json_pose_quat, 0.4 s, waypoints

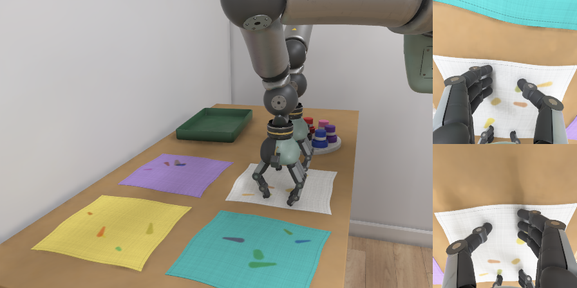R 390 39 18, 0 0 -100, -99 -11 0, 45, tips 0 -32 145, 23 30 146, 0 31 146, -23 31 147. L 367 216 18, -1 0 -100, 99 10 -1, 44, tips 0 32 145, 23 -30 146, 0 -30 147, -23 -30 147. Base. Camera 120 1037 443, 42 -84 -33, -90 -44 -4
{"right": {"position": [0.390, 0.039, 0.018], "rotation": [0.002, 0.746, -0.666, -0.001], "gripper": 0.045, "thumb": [0.000, -0.032, 0.145], "index": [0.023, 0.030, 0.146], "middle": [0.000, 0.031, 0.146], "ring": [-0.023, 0.031, 0.147]}, "left": {"position": [0.367, 0.216, 0.018], "rotation": [0.003, -0.671, -0.742, 0.001], "gripper": 0.044, "thumb": [0.000, 0.032, 0.145], "index": [0.023, -0.030, 0.146], "middle": [0.000, -0.030, 0.147], "ring": [-0.023, -0.030, 0.147]}, "base": [0.000, 0.000, 0.000]}

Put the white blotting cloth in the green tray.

{"right": {"position": [0.390, 0.039, 0.016], "rotation": [0.002, 0.746, -0.666, 0.000], "gripper": 0.033, "thumb": [0.000, -0.025, 0.145], "index": [0.023, 0.025, 0.146], "middle": [0.000, 0.025, 0.146], "ring": [-0.023, 0.024, 0.147]}, "left": {"position": [0.367, 0.217, 0.016], "rotation": [0.001, -0.671, -0.742, 0.000], "gripper": 0.033, "thumb": [0.000, 0.027, 0.145], "index": [0.023, -0.024, 0.146], "middle": [0.000, -0.024, 0.147], "ring": [-0.023, -0.024, 0.147]}}
